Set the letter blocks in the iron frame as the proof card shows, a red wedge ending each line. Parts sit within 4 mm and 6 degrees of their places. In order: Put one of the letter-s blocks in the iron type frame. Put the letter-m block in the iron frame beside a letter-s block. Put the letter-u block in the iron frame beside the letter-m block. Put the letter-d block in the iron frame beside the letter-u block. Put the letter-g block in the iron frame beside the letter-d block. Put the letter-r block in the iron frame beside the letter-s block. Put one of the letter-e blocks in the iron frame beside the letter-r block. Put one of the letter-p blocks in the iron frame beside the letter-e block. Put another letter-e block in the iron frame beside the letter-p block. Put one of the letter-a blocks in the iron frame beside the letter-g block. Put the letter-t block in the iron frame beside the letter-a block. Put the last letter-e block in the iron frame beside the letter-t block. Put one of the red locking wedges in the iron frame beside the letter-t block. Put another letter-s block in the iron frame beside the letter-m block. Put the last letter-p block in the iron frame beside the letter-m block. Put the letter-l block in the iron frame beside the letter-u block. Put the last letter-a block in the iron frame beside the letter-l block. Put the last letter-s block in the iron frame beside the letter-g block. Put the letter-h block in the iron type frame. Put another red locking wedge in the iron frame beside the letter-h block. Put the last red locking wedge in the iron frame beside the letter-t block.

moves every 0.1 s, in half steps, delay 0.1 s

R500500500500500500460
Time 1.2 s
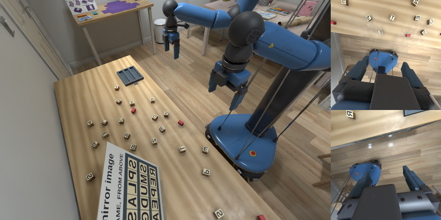C551 R507620456500600500449500586094e586574454 L550600343500600500449500586094e626567353

R503500497500496500460 L504502496
R506498492500490500460 L513506490500500503500
R513498482501478499500 L527512479498500504500
R519498474503464500500 L543520467500500506500
R525498462503450500460 L563532459498500507500
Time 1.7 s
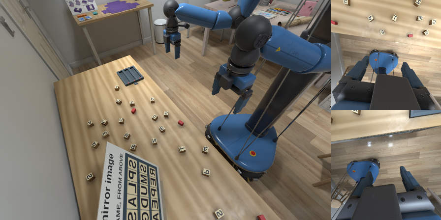C551 R510620452500600501435499576064e589575452 L556603339497600500449499586094e632570352

R534496454503438500500 L582540452497500508500
R538494450503432500500 L593546456497500508500
R539494449504430499500 L597548466496502507500
R539494449504430499500 L600552477496502507500
R538494450501430499500 L602556485496502504500
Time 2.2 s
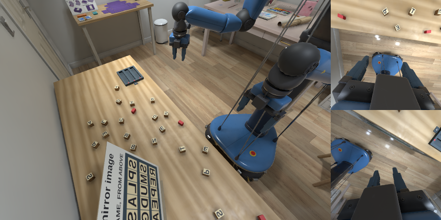C551 R520619438498600505402497522038e598577449 L581616328489599497450497587094e661579356

R534494457501438499500 L601558495496502501500
R529494464501448499500 L596562505
R522496474501462499500 L592564512497502500500
R512498483500476500500 L592566518499502499500
R506498492500488500500 L591568526500502497500
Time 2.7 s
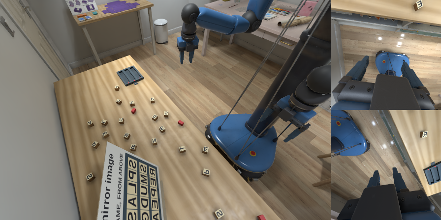C551 R527617430497600505402498478038e603578448 L608633330489599495452499588094e687578367

R503500497500496500500 L588570532502502496500
L587570536502504496500
L587568539500504494500
L590568542502502493500
L592566545503502494500
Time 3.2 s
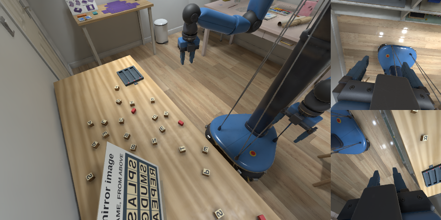C551 R527617429497600505403498476038e603578448 L633653340493600496454500589094e706571376

L591564546503502494500
L589558545504502493500
L581548542504504493500
L567538536503502494500
L548526524
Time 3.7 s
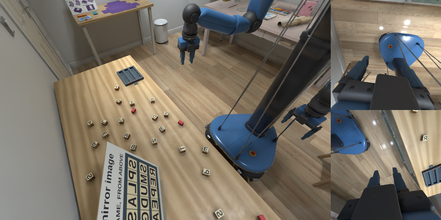C551 R527617429497600505403498476038e603578448 L656668352499600500457500590094e716565381

L529514513500500497500
L514506506
hold
hold
L500500500
B502498503
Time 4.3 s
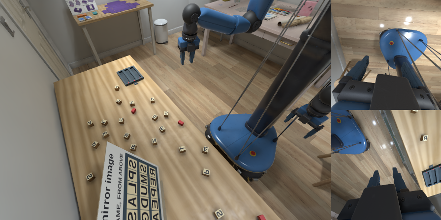C551 R527617429497600505403498476038e603578448 L660670354500600500457500590094e718564381

B508493509
B517486518
B524480526
B530475533
B535471538
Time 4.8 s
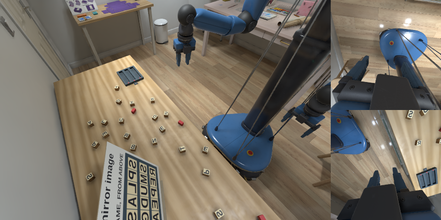C551 R517617422496600505405498470038e588578446 L654670356500600500451500587094e708564388

B538469542
B539469543
B537470541
B534472538
B529476533
